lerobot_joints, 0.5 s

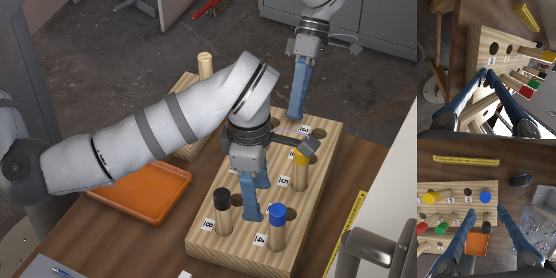R joints 60 37 -47 81 108 -132 79, 620 -298 175, 6 0 -100, 0 -100 0, 54. L joints 57 13 -54 47 116 -91 37, 640 17 65, -9 -66 -75, -10 -74 67, 0. Camera 749 -983 1073, -19 65 -73, 97 23 -5
{"right_j1.pos": 59.7, "right_j2.pos": 36.7, "right_j3.pos": -47.3, "right_j4.pos": 81.4, "right_j5.pos": 108.2, "right_j6.pos": -131.8, "right_j7.pos": 78.9, "right_grip.pos": 44, "left_j1.pos": 57.1, "left_j2.pos": 13.0, "left_j3.pos": -53.5, "left_j4.pos": 46.9, "left_j5.pos": 116.5, "left_j6.pos": -90.6, "left_j7.pos": 36.8, "left_grip.pos": 0}

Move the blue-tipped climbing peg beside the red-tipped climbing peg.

{"right_j1.pos": 58.9, "right_j2.pos": 28.3, "right_j3.pos": -45.9, "right_j4.pos": 62.7, "right_j5.pos": 95.6, "right_j6.pos": -123.4, "right_j7.pos": 63.4, "right_grip.pos": 44, "left_j1.pos": 56.9, "left_j2.pos": 12.6, "left_j3.pos": -53.5, "left_j4.pos": 46.1, "left_j5.pos": 116.3, "left_j6.pos": -90.4, "left_j7.pos": 36.0, "left_grip.pos": 0}
